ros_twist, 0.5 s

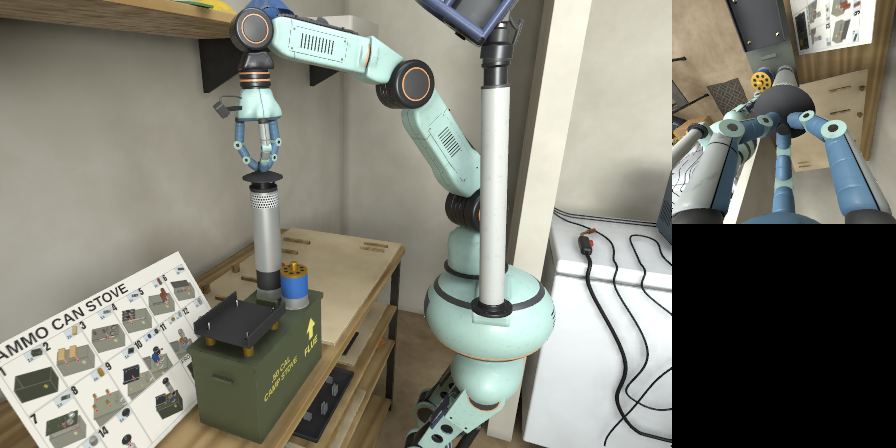R 397 364 483, -2 0 -100, 71 -70 -1, 10, tips 0 -13 146, 11 6 146, -11 6 146. Base. Camera -66 1107 659, 35 -87 -34, -93 -37 0

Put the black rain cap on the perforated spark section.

twist: {linear: {x: 0.000, y: 0.000, z: -0.008}, angular: {x: 0.00, y: 0.00, z: 0.00}}
gripper: {position: 0.000}
thumb: {thumb_x: 0.000, thumb_y: 0.000, thumb_z: 0.000}
index: {index_x: 0.000, index_y: 0.000, index_z: 0.000}
middle: {middle_x: 0.000, middle_y: 0.000, middle_z: 0.000}
cmd_vel: {linear: {x: 0.000, y: 0.000}, angular: {z: 0.000}}
